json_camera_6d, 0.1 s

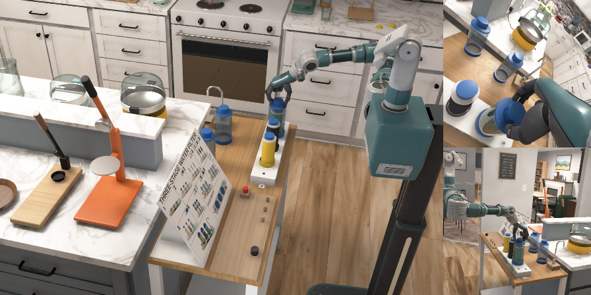R 240 -198 2107, -1 79 61, -97 -14 17, 46, tips 15 16 124, 24 77 125, 6 77 126, -10 40 64, -21 39 57. Base. Camera 2185, 2 -80 -60
{"arm": {"position": [0.240, -0.198, 2.107], "rotation": [-0.225, 0.590, -0.775, -0.974, -0.144, 0.174], "gripper": 0.046, "thumb": [0.015, 0.016, 0.124], "index": [0.024, 0.077, 0.125], "middle": [0.006, 0.077, 0.126], "ring": [-0.010, 0.040, 0.064], "little": [-0.021, 0.039, 0.057]}, "base": [0.000, 0.000, 0.000]}

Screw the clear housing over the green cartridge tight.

{"arm": {"position": [0.241, -0.199, 2.108], "rotation": [0.130, 0.606, -0.784, -0.991, 0.064, -0.115], "gripper": 0.046, "thumb": [0.014, 0.016, 0.124], "index": [0.024, 0.076, 0.125], "middle": [0.006, 0.077, 0.126], "ring": [-0.010, 0.040, 0.066], "little": [-0.021, 0.039, 0.060]}, "base": [0.000, 0.000, 0.001]}
